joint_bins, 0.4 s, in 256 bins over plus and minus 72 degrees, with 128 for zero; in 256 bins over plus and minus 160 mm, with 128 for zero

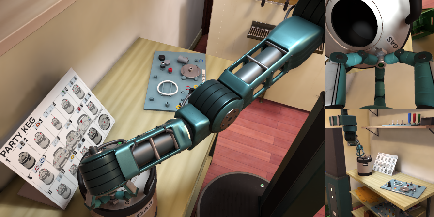R joints -49 67 32 -40 -109 -81, 505 383 1051, 0 0 -100, -50 87 -1, 13, tips 0 -13 136, 15 9 136, -12 7 135. Torso joints 743. Base. Camera 321 665 1705, 14 -67 -73, -98 -20 0

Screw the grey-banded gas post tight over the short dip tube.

128 133 117 130 130 136 0 128 128 127 128 128 128 128 128 128 128 128 128 128
